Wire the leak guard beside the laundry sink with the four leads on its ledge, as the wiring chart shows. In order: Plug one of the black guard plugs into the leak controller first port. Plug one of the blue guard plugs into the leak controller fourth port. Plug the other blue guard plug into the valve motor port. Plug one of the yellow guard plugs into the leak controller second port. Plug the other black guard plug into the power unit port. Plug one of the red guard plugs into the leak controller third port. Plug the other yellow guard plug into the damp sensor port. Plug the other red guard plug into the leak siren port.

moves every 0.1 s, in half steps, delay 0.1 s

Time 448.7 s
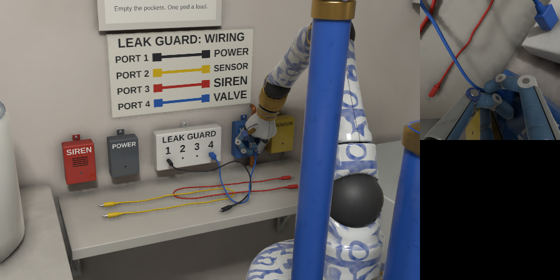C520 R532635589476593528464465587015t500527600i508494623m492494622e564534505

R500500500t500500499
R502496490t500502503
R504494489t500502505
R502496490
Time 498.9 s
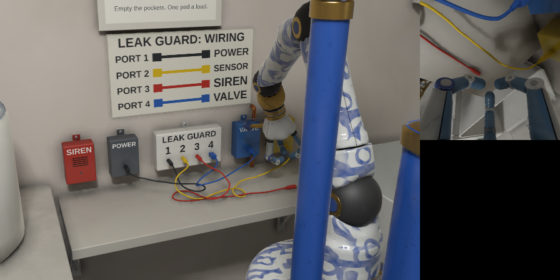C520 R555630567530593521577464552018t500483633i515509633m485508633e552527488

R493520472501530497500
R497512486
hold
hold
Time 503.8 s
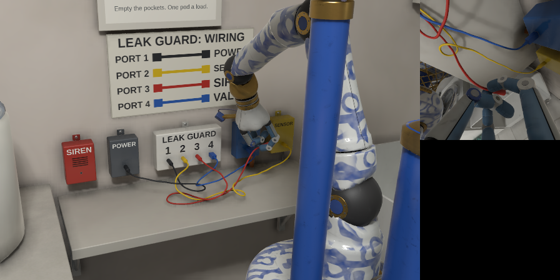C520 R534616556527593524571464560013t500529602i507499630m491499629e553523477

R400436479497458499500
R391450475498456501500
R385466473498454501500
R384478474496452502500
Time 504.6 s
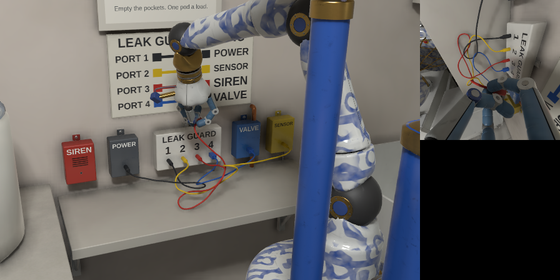C520 R489599545508594533521466592013t500529602i507499630m491499629e546525475

R384522474499462503500
R388532474499466503500
R390542473498470501500
R391550475498472501500
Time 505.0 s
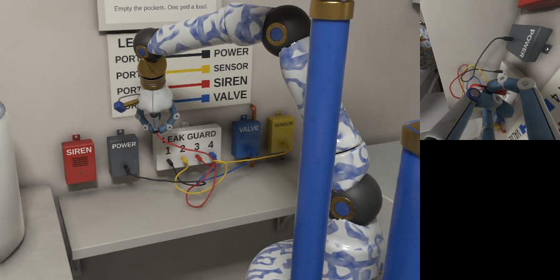C520 R465602539499595532495468594013t500529603i507499630m491499629e535530479

R393556476499474503500
R395560475499476503500
R398564476501478502500
R403572477501480502500
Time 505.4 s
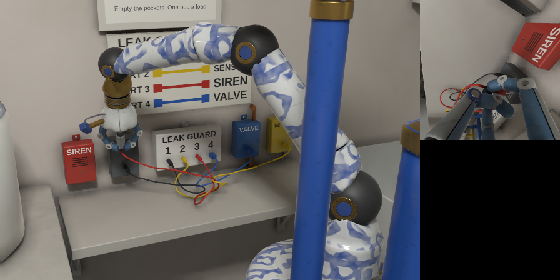C520 R442613534494595530478469592013t500529602i507499630m491499629e520540484

R415584483501482502500
R426590491499486503500
R448570508499492503500
R471544522501496502500
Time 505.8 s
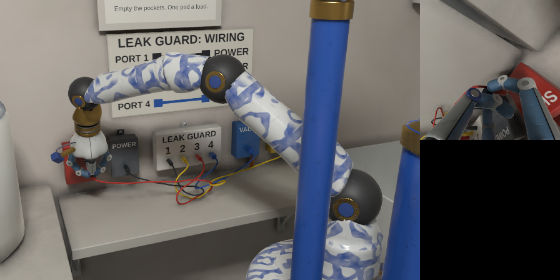C520 R424630529490595529466470589013t500529602i507499630m491499629e506555486

R488518520
hold
hold
hold
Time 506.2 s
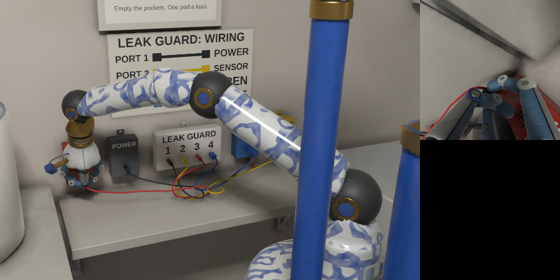C520 R420636532489595529465469588013t500529603i507499630m491499629e503562488

hold
hold
R498494505497502499500
R497490508492504497500
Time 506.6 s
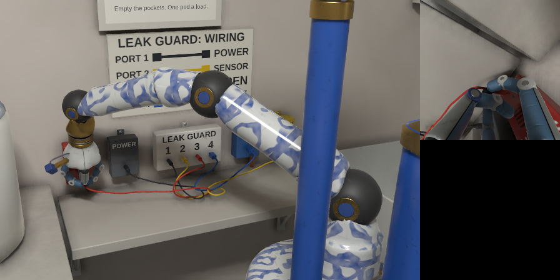C520 R420636532489595529465469588013t500529602i507499630m491499629e503562488

R496490509489504496500
R497492508492504497500
R500496509495502498500
R501500511
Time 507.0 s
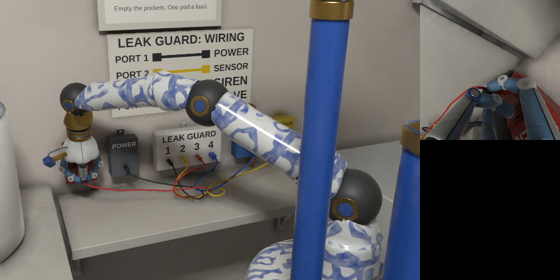C520 R419634534491597523467475591013t500529603i507499630m491499629e501567490

R501504511
R502504508
R499500507
R496498509
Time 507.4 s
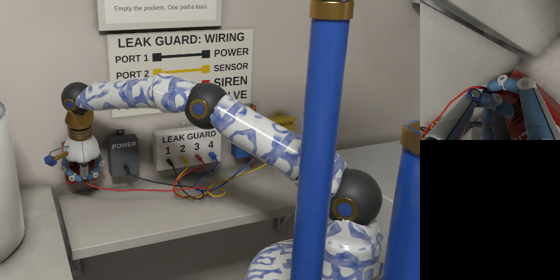C520 R420634536492597522466476591013t500529602i507499630m491499629e500569492

R493498513
R493500517
R493500522
R494502523
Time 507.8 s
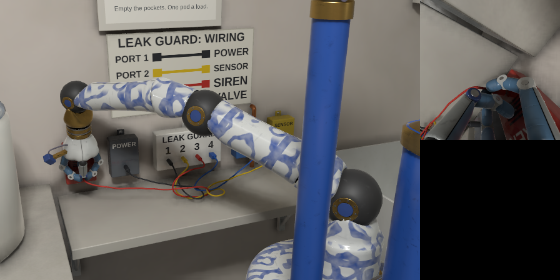C520 R418634538492597522466476591014t500529602i507497629m491497628e499573493

R495502525
R496504527
R497504526t500499495
R501506524t500499495
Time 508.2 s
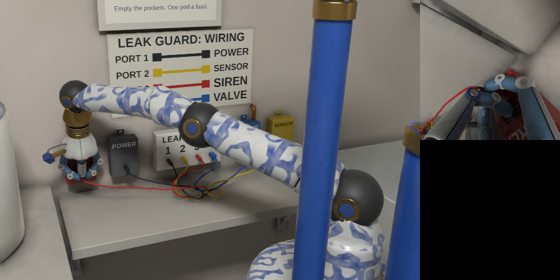C520 R417634540491597523466476591014t500525603i507494627m491494627e497580493

R503508519t500501493
R505504513t500503488
R504500504t500505484
R507498496t500506483
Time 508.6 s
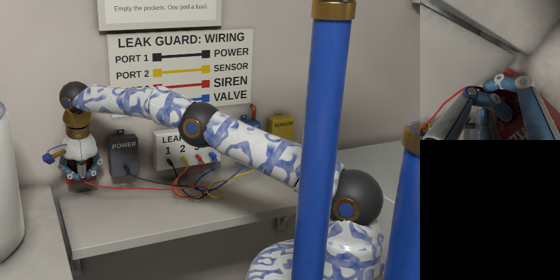C520 R417635540491597523466475591014t500524594i507493626m491493626e497580494

R509496491t500502510
R508498489t500500517
Ri485501491m516503490
Ri485499489m516500488
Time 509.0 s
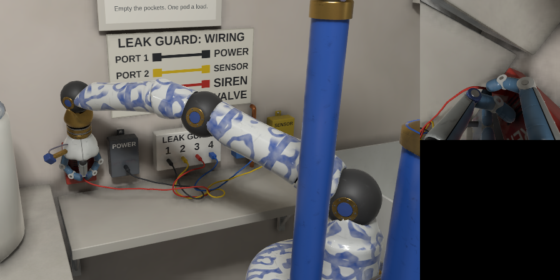C520 R418634539491597523467475591013t500528600i507498629m492499629e499574493

Rt500500499
hold
Rt500490513i499506504m502505504
R498498501t500462531i506508505m497509505
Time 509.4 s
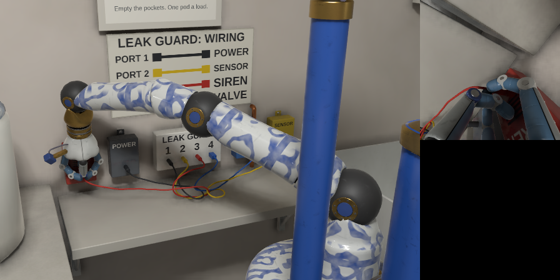C520 R418634539492597523467476591013t500528601i507499629m492499629e499574493

R497496504t500459528i512512504m490511504
R496496506t500465515i517516501m484515501
R499496503t500469508i515512499m481518499
R503492496t500470505i509506499m489508499
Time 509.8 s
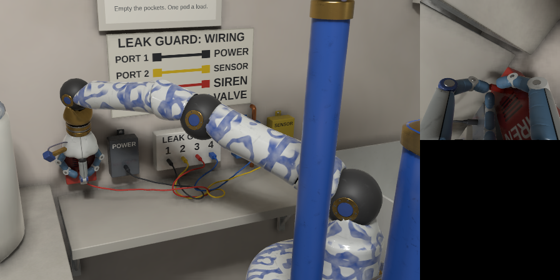C520 R418633539491597523467476591018t500490629i518510633m482510633e498575493

R504484491t500474504i507505500m497501499
R519470475503502501500t500487501i504504500m501497500
R534456456t500504499i501501500
R560446433508500503500t500510499i499499500m501499500
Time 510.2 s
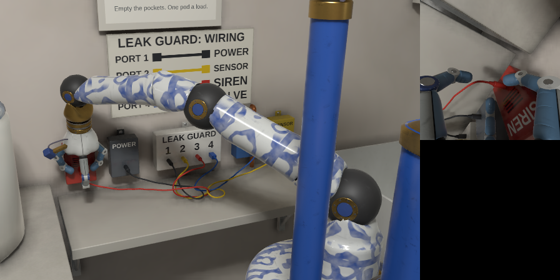C520 R420629536491597524467475591055t500459634i529517632m473516632e500569492

R580444419511500504500t500509499i498498500
R594442412511500504500
R597444413511500504500
R595446414511500504500
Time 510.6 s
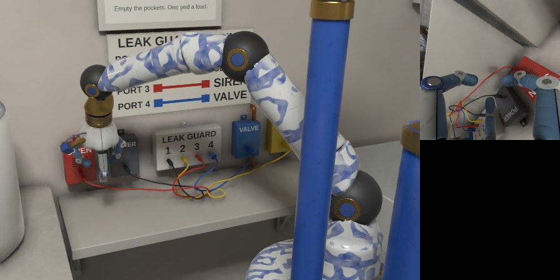C520 R436617519488594532468466588046t500469633i527515632m473516633e517541479

R592446415512500501500
R572458434509502500500
R547472456506502499500
R523488479
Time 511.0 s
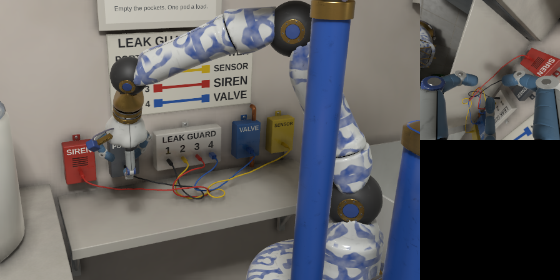C520 R453607504484591539469458585045t500469633i527515632m473516633e538526467

hold
hold
hold
hold
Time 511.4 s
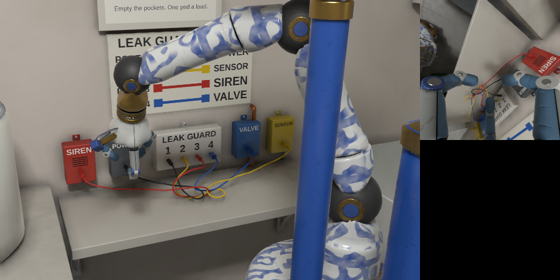C520 R455607503485591540469458585045t500469633i527515632m473516633e541525465

hold
hold
hold
hold
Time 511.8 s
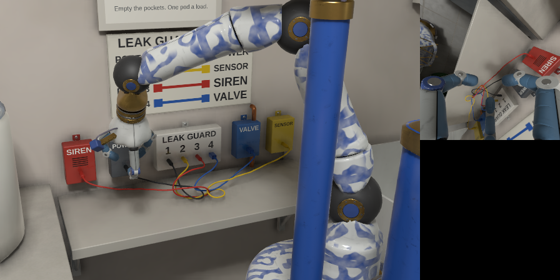C520 R455607503486591540469458585045t500469633i527515632m473516633e541525465

hold
hold
hold
hold
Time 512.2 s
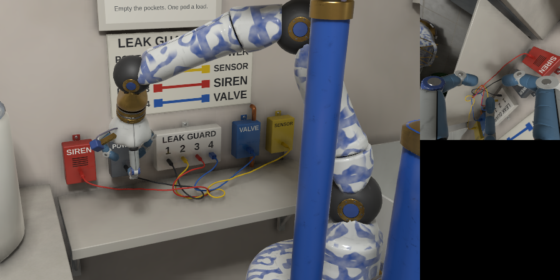C520 R455607503486591540469458585045t500469633i527515632m473516633e540525465

done
